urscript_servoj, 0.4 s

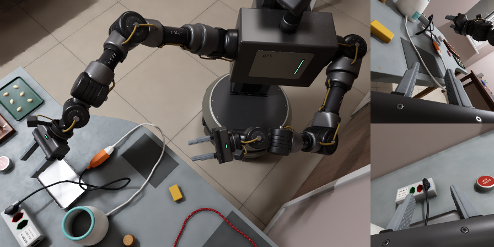R joints -30 129 12 65 -34 -9 -34, 635 -795 140, 68 -63 -38, -71 -70 -11, 61. L joints 72 -13 -54 81 -35 -22 102, 529 -322 62, 25 -96 -11, -78 -26 57, 44. Torso joints 353. Camera 829 -332 925, -42 -3 -91, -7 100 1
servoj([-0.5190, 2.2482, 0.2178, 1.1259, -0.5855, -0.1570, -0.5849]) # right
rq_move(114) # right
servoj([1.2552, -0.2349, -0.9393, 1.4085, -0.6126, -0.3770, 1.7777]) # left
rq_move(153) # left
set_torso([0.353])

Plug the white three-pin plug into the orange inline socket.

servoj([-0.3902, 2.2603, 0.1982, 1.2340, -0.6813, -0.1871, -0.5652]) # right
rq_move(92) # right
servoj([1.2556, -0.2355, -0.9395, 1.4072, -0.6128, -0.3773, 1.7778]) # left
